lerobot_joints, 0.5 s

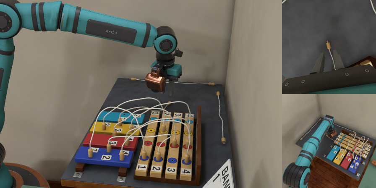R joints 25 13 91 9 70 121, 751 -285 71, 15 9 -99, 52 -85 0, 27. Base. Camera 45 -1278 642, 46 78 -43, 86 -51 0
{"j1.pos": 24.8, "j2.pos": 13.1, "j3.pos": 91.4, "j4.pos": 8.6, "j5.pos": 69.7, "j6.pos": 121.0, "grip.pos": 24, "forward.pos": 0.0, "left.pos": 0.0, "turn_left.pos": 0.0}

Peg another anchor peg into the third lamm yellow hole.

{"j1.pos": 23.8, "j2.pos": 15.0, "j3.pos": 94.2, "j4.pos": 8.8, "j5.pos": 65.0, "j6.pos": 121.3, "grip.pos": 24, "forward.pos": 0.0, "left.pos": 0.0, "turn_left.pos": 0.0}
